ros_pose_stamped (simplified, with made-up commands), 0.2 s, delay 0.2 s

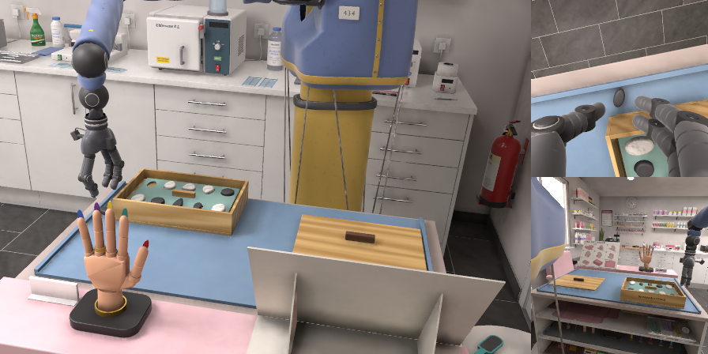R 509 -812 939, 0 0 -100, -87 50 0, 41, tips 0 -32 177, 15 31 178, -15 31 178. Base. Camera 1942 -503 1629, -90 10 -42, 9 99 5
pose: {position: {x: 0.5094, y: -0.8121, z: 0.9395}, orientation: {x: -0.502, y: 0.865, z: 0.001, w: 0.003}}
gripper: {position: 0.0410}
thumb: {thumb_x: 0.0000, thumb_y: -0.0323, thumb_z: 0.1767}
index: {index_x: 0.0152, index_y: 0.0312, index_z: 0.1779}
middle: {middle_x: -0.0152, middle_y: 0.0311, middle_z: 0.1779}
base: {forward: 0.0000, left: 0.0000, turn_left: 0.000}

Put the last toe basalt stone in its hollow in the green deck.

pose: {position: {x: 0.5095, y: -0.8166, z: 0.9049}, orientation: {x: -0.481, y: 0.877, z: -0.002, w: 0.001}}
gripper: {position: 0.0412}
thumb: {thumb_x: 0.0000, thumb_y: -0.0320, thumb_z: 0.1769}
index: {index_x: 0.0152, index_y: 0.0315, index_z: 0.1780}
middle: {middle_x: -0.0152, middle_y: 0.0313, middle_z: 0.1779}
base: {forward: 0.0001, left: 0.0000, turn_left: 0.000}
